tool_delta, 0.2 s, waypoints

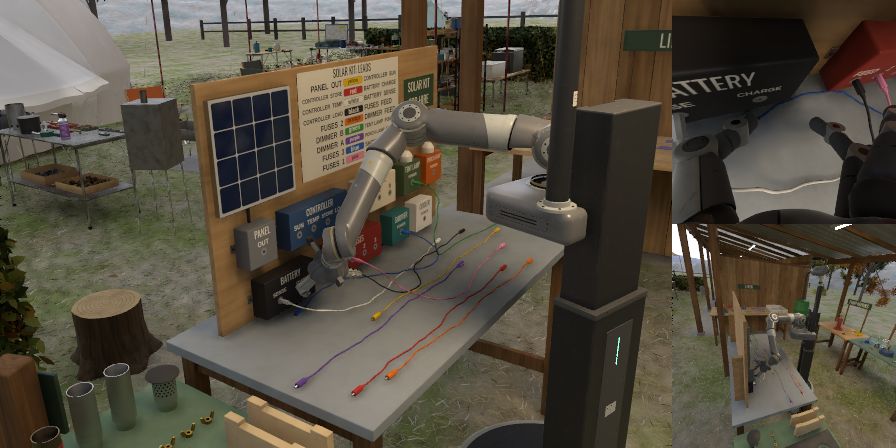R -81 785 1690, -24 72 65, 82 -20 53, 70, tips 0 -48 174, 30 125 157, 0 46 177, -30 123 159. Base. Camera 851, -1 33 94, 100 4 0

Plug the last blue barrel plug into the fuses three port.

R490496513501500500499t500500500i500499500m500500500r500504497 B500500500
